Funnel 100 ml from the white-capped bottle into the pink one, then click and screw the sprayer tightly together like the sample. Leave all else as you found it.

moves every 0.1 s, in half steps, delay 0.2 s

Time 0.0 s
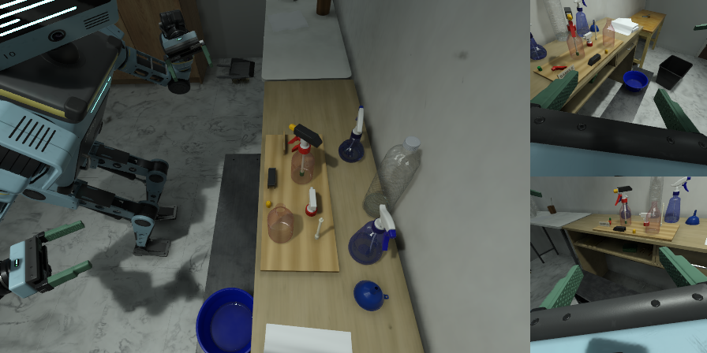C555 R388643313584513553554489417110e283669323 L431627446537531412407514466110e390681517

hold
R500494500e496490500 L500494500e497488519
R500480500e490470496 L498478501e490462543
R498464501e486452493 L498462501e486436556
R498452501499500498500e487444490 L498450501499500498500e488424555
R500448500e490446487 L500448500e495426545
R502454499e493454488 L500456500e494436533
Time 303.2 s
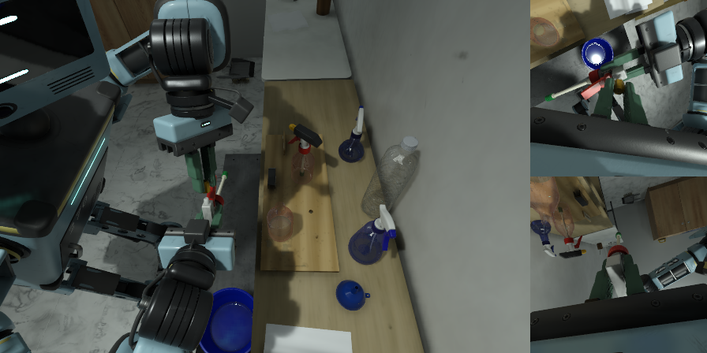C555 R464617318502543591400497503016e423635217 L463600317498591458438466429016e453575413

hold
L500500500500500500500
L500500500
hold
hold
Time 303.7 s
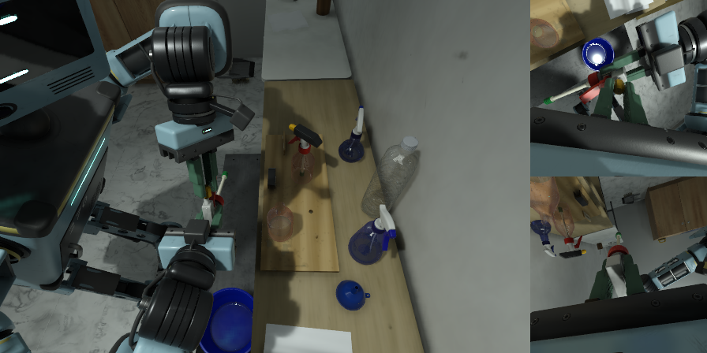C555 R464617318502542591400497503016e423635217 L464601316498591459438466430016e454575412

hold
hold
hold
hold
hold
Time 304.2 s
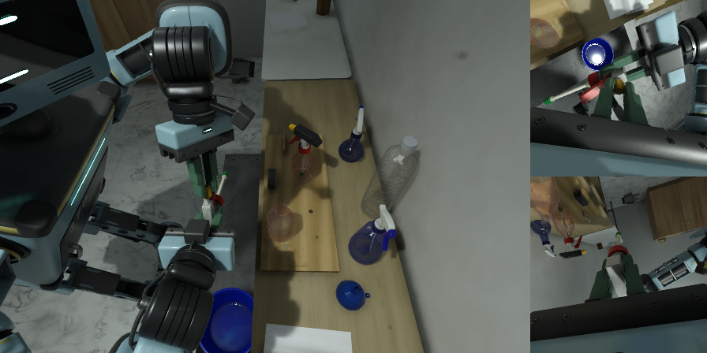C555 R464617318502543591400497503016e423635217 L464601316498591459438466429016e454576412

hold
hold
hold
hold
hold
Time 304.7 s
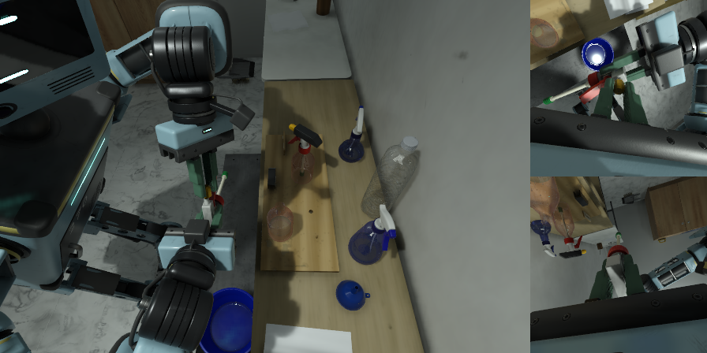C555 R464617318502543591400497503016e423635217 L464601316498591459438466429016e454576412

hold
hold
hold
hold
hold
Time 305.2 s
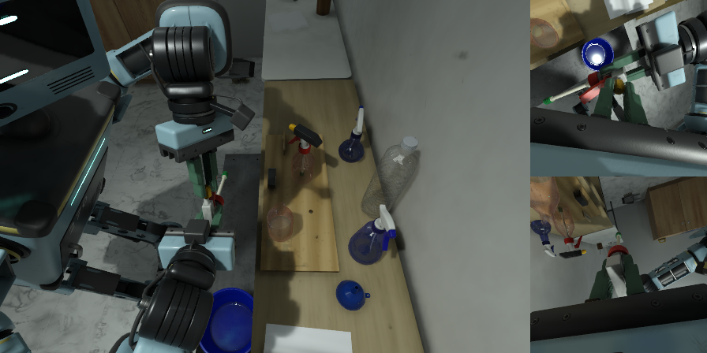C555 R464617318502543591400497503016e423635217 L464601316498591459438466429016e454576412

hold
hold
hold
hold
hold
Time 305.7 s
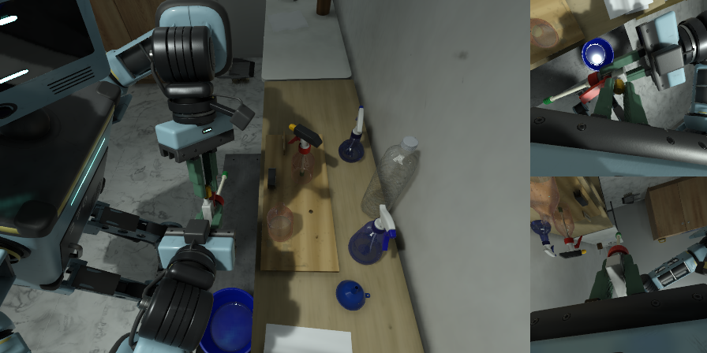C555 R464617318502543591400497503016e423635217 L464601316498591459438466429016e454576412

hold
L499502498
hold
L498506496
L498510496
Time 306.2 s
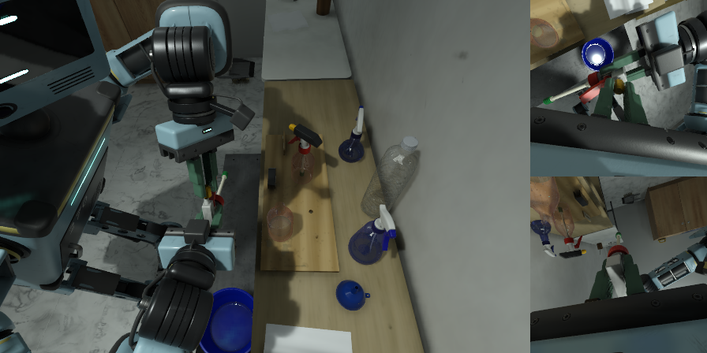C555 R464617318502543591400497503016e423635217 L464601316498591458438466429016e454576412

L500512494
L500512494
L500514494
L500508496
L501506497
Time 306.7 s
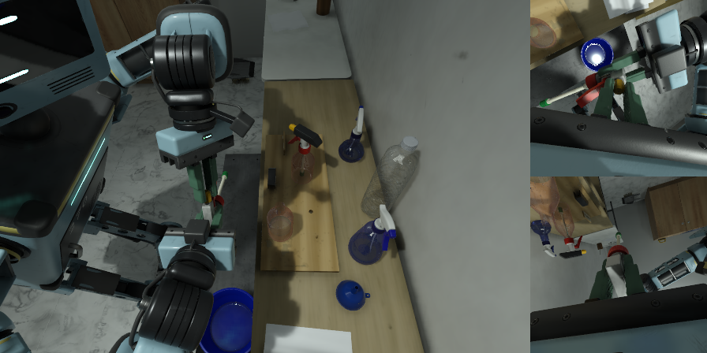C555 R464617318502543590400497503017e423635217 L463604315497591458438466430016e454577411

L501506497
hold
hold
hold
L499506498499538483500
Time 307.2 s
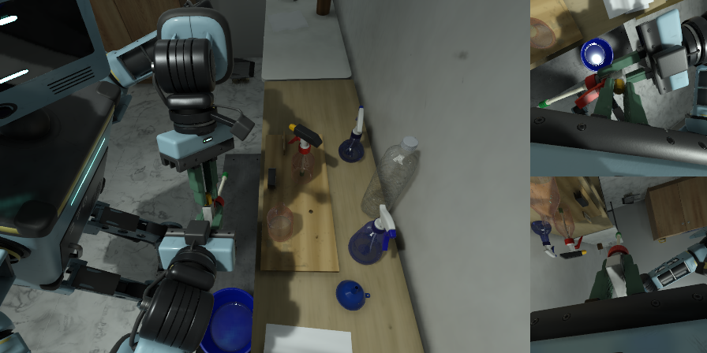C555 R464617318502543590400497503016e422635217 L463604315498591458438466430016e454577411

L499506498499574466500
L499506498499590457500e507518495
L501506497499592457500
L499506498499594457500
L499506498498594458500
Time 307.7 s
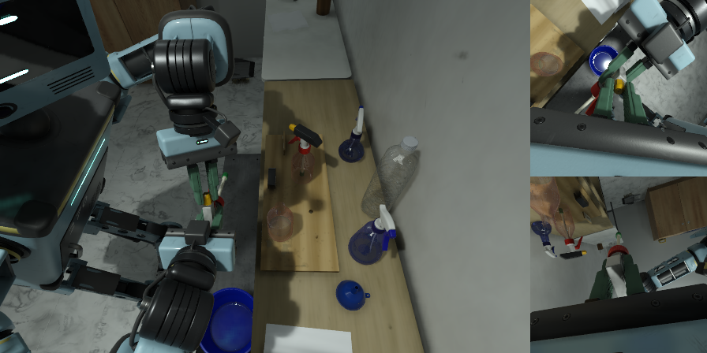C555 R464617318502543590400497503016e422635217 L463605315498591458409481463016e455579410

L499506498498592460500
L499506498498592460500
L499506498500592459500e504514494
L499506498500592459500
L499506498499594457500
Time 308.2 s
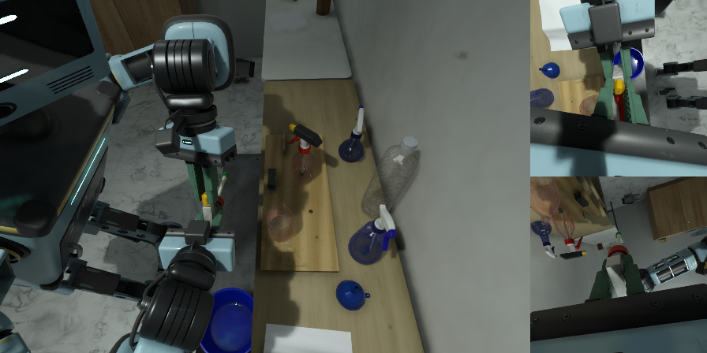C555 R464617318502543590400496503016e422635217 L463605315498591458413519545016e457585409

L499508498498592460500
L499506498498592460500
L499506498499594457500
L499506498499592457500
L499506498499594457500
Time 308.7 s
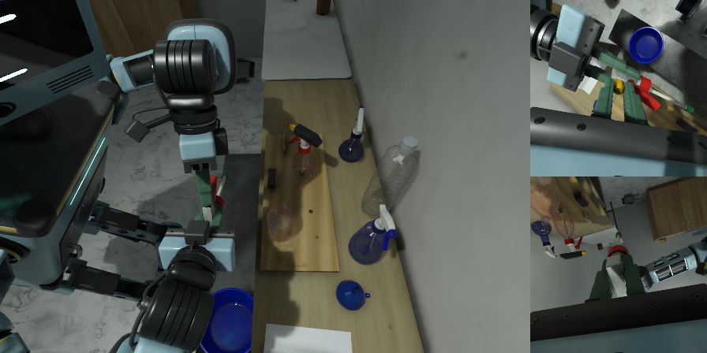C555 R464617318502543590400497503016e422635217 L463605315498591458486541590016e458588407

L499506498500592459500
L499506498500592459500
L499508498498592460500
L499506498499586461500
L499506498498556475500
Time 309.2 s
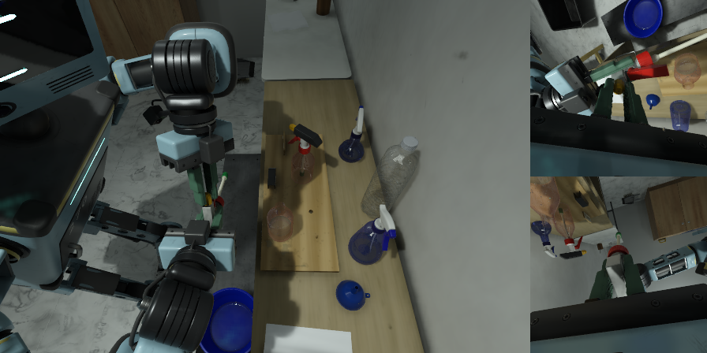C555 R464617318502543590400497503016e422635217 L463605315498591459571530563016e459591405

L499506498501522491500
hold
hold
hold
L501500502
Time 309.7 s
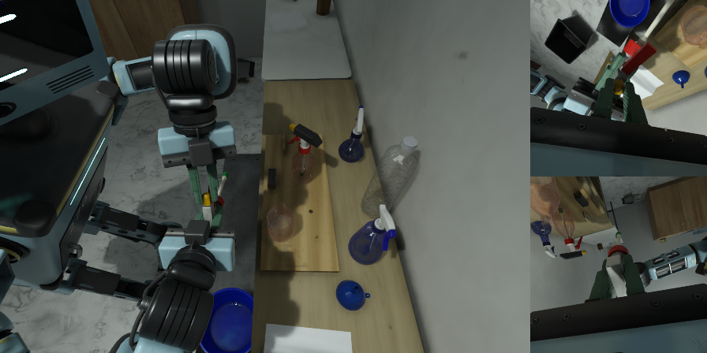C555 R464617318502543590400497503016e422635217 L463605315498591459595515528016e459593404

L500494504
hold
hold
L501498502
hold
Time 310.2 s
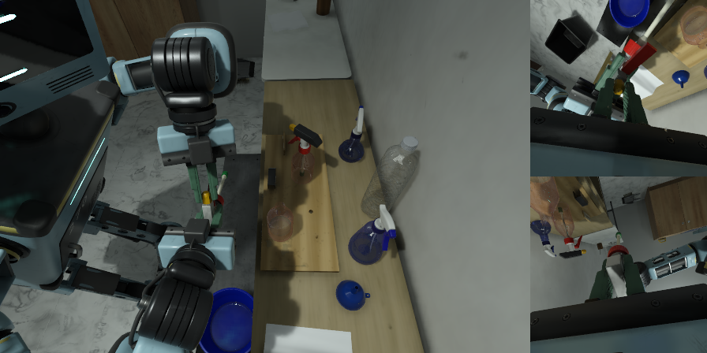C555 R464617318502543590400497503016e423635217 L463604315498591459595515528016e459592405

hold
L500500500
L500502500500502500511
hold
hold
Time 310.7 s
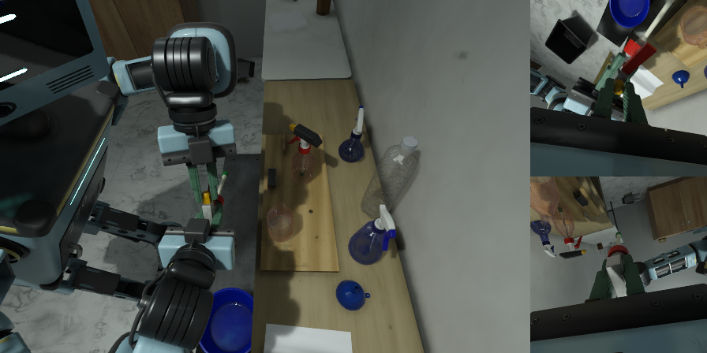C555 R464617318502543590400497503016e423635217 L463604315498591459595515528016e459593405

L500500500
L500500500500492504500
L500500500501460519500e499490507
L500500500501424534500
L500500500502408542500
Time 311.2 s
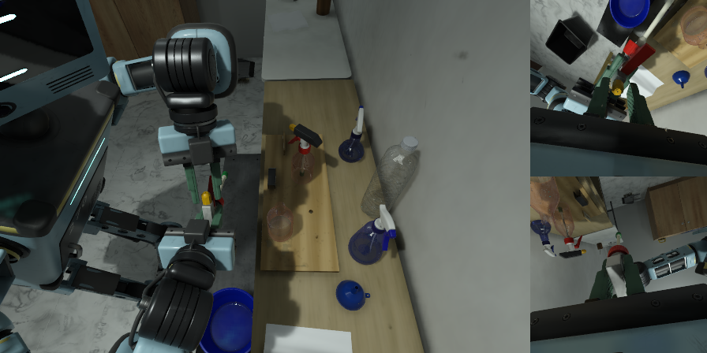C555 R464617318502542591400497503016e422635217 L463604315497591459594516529027e459593405

L500500500501404545500
L500500500501404545500
L500500500501404545500
L500500500501404545500
L500498500501404545500e495478509
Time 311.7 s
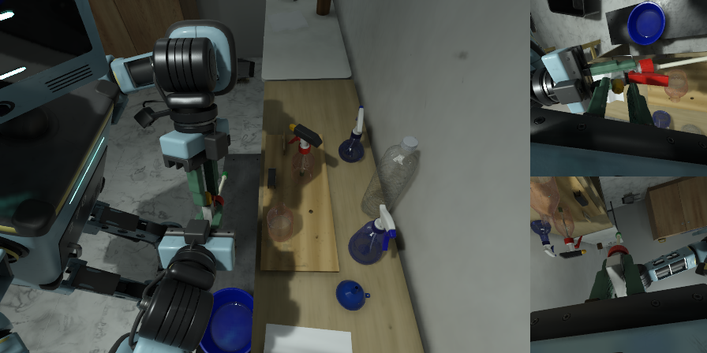C555 R464617318502542591400497503016e422635217 L463604315497591459534540585027e458590406

L500500500503404544500
L500500500503404544500
L500500500501404545500
L500500500501404543500
R500500500 L500498500501404543500
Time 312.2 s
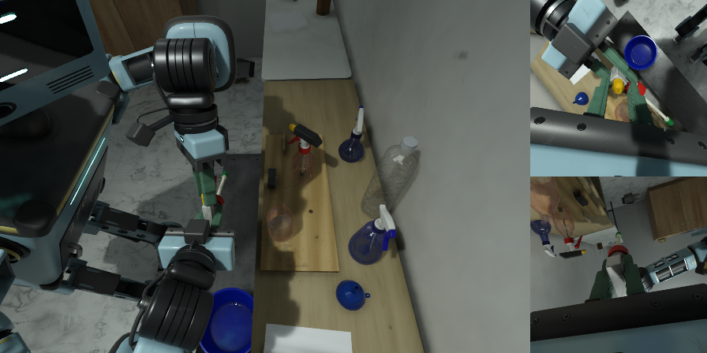C555 R464617318502543591400497503016e422635217 L463604315497591459441532574027e457585408

L500498500501404545500
L500500500501404545500
L500500500501404545500e492478508
L500500500501404545500
L500498500501404545500
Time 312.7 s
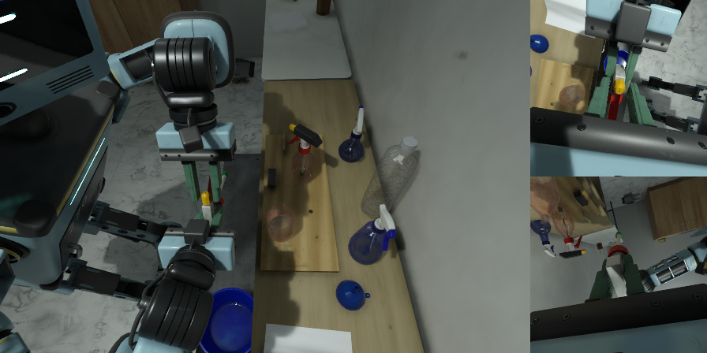C555 R464617318502542591400497503016e422635217 L463604315498591458400496497027e456581410

L500500500501404545500
L500500500503404544500
L500500500503404544500e489472505
L500500500501404545500
L500500500501404545500
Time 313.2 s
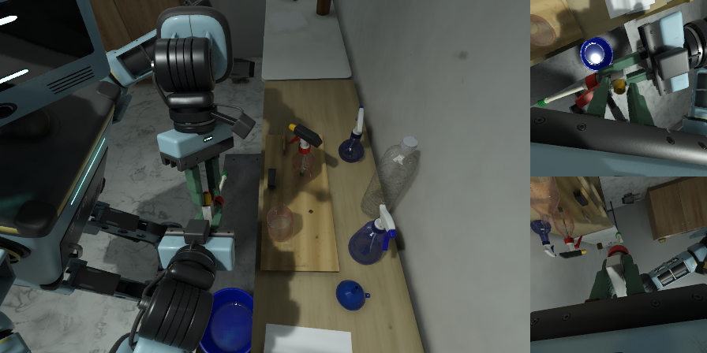C555 R464617318502543591400497503016e423635217 L463604315498591459448464423027e454576411

L500500500501404545500
L500498500501404545500e484470504
L500500500501406545500
L500498500501404545500
L500498500502410540500
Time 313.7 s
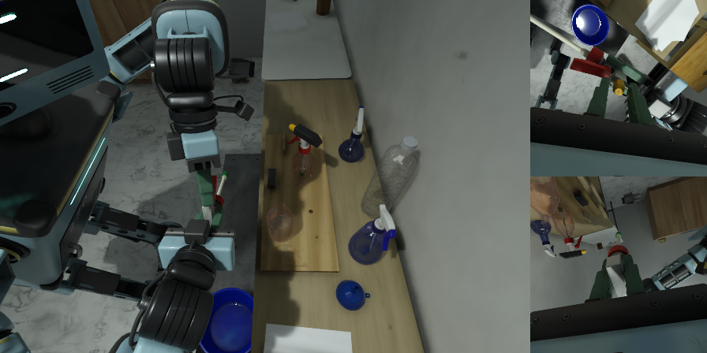C555 R464617318502543591400497503016e423635217 L463604315498591459542463417027e451568413

L500500500502444525500
hold
L500500500499498503500
L500500500500500500474
L500500500500500500500
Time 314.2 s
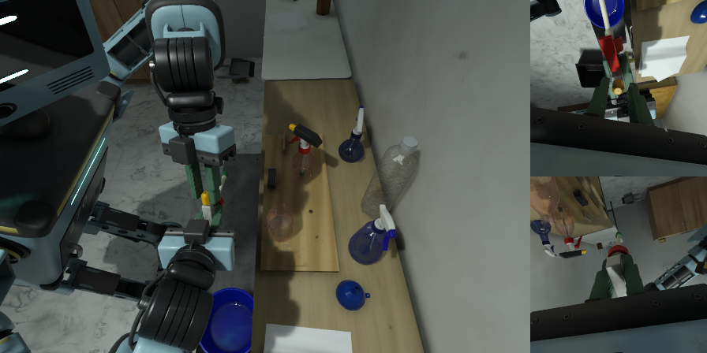C555 R464617318502542591400497503016e423635217 L463604315498591459589483459027e448563413

hold
hold
hold
hold
L500500500501508497500
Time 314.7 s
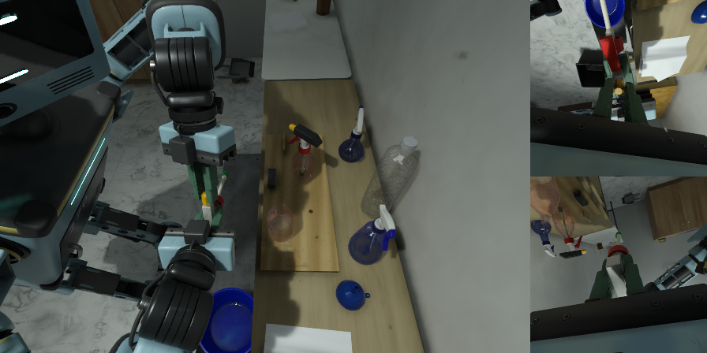C555 R464617318502542591400497503016e423635217 L463604315498591459590484459016e448563413

L500500500499540483500
L500502500499574466500
L500502500498590458500
L500502500498594458500
L500500500498594458500
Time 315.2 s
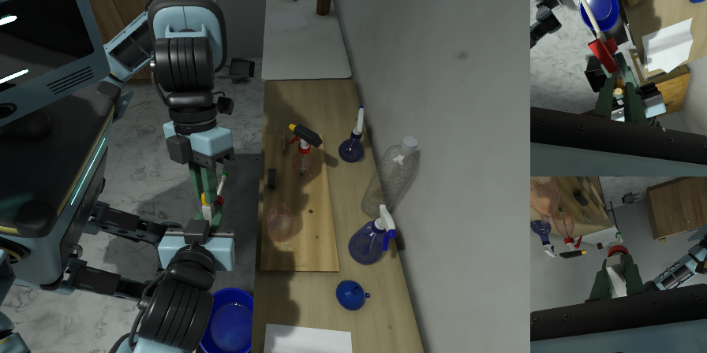C555 R464617318502542591400497503016e423635217 L463604315498591459572473436016e449566413

L500500500499594457500e510522498
L500502500499594455500
L500502500498594458500
L500502500499596457500
L500502500499594455500
